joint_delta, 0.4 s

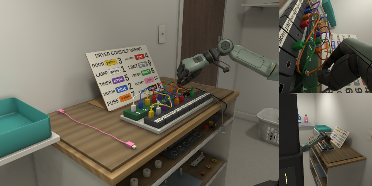R joints 75 13 101 23 -61 -63, 308 -598 949, -3 -55 -83, 91 -36 20, 4, tips 20 40 148, 21 71 150, 8 54 76, -14 52 67. Torso joints 697. Base. Camera 1303 -68 1267, -74 -59 -32, -63 78 0

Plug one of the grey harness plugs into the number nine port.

R500500500500500500496t503532486i506467484m500499501r500500500 B500500500
